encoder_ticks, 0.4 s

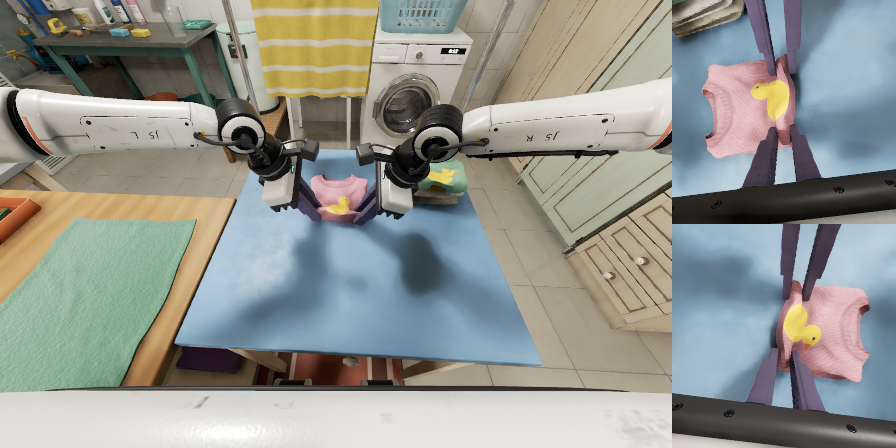R joints 104 34 -114 105 -87 49 -18, 490 -57 819, 20 33 -92, 98 -7 19, 19. L joints 99 33 -108 100 -85 53 -27, 503 50 819, 17 -35 -92, -98 1 -19, 19. Torso joints 266. Base. Head 0 52. Camera 144 0 1228, 62 0 -79, 0 -100 0
3232,2436,752,3244,1062,2609,1841,19,3173,2429,824,3188,1076,2655,1736,19,266,0,0,2048,2049,2641

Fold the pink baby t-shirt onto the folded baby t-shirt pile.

3226,2434,753,3232,1063,2606,1830,8,3168,2424,827,3173,1083,2656,1723,8,266,0,0,2048,2049,2640
